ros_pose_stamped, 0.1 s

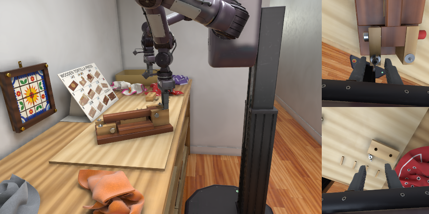R 495 -333 1009, 0 0 -100, 47 -88 0, 38. L 333 112 952, 2 1 -100, 36 -93 0, 38. Base. Camera 176 1091 1279, 17 -93 -32, -99 -16 -4
right_pose: {position: {x: 0.4954, y: -0.3334, z: 1.0091}, orientation: {x: -0.970, y: -0.242, z: 0.000, w: 0.002}}
right_gripper: {position: 0.0384}
left_pose: {position: {x: 0.3328, y: 0.1116, z: 0.9517}, orientation: {x: -0.983, y: -0.182, z: -0.010, w: 0.002}}
left_gripper: {position: 0.0378}
base: {forward: 0.0000, left: 0.0000, turn_left: 0.000}

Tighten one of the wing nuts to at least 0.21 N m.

right_pose: {position: {x: 0.4956, y: -0.3331, z: 1.0090}, orientation: {x: -0.970, y: -0.241, z: 0.000, w: 0.001}}
left_pose: {position: {x: 0.3343, y: 0.1121, z: 0.9532}, orientation: {x: -0.914, y: -0.406, z: -0.001, w: 0.000}}
base: {forward: -0.0001, left: -0.0002, turn_left: 0.000}
